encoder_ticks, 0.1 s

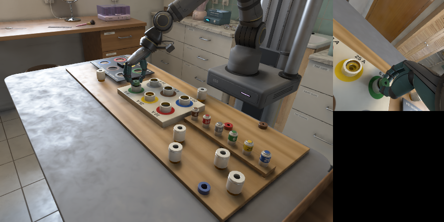R joints -12 25 -30 107 43 18 -37, 550 -99 71, 0 0 -100, 98 -20 0, 19, tips 13 24 104, 20 55 105, 5 55 105. Torso joints 498. Base. Camera 948 553 408, -55 -66 -52, -78 62 4
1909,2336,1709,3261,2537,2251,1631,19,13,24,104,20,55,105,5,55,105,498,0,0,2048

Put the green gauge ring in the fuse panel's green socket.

1917,2340,1719,3263,2545,2244,1622,4,14,35,101,19,49,103,5,49,103,498,0,0,2048
